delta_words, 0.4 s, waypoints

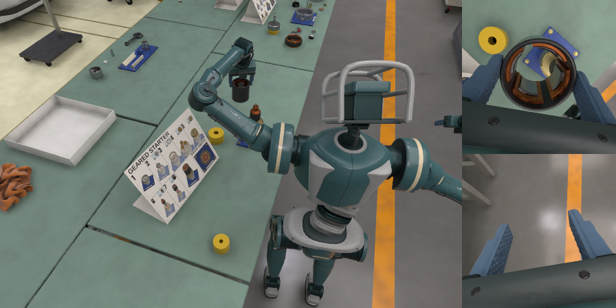R 925 917 968, 7 73 68, 100 0 -10, 66. L 42 833 1144, -2 97 23, 99 -1 12, 80. Base. Camera 1171, 0 75 66, 100 0 0

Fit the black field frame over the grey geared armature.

R right 1 near 1 tipaway 0 L right 74 down 4 near 21 cw 13 tipright 1 close 10
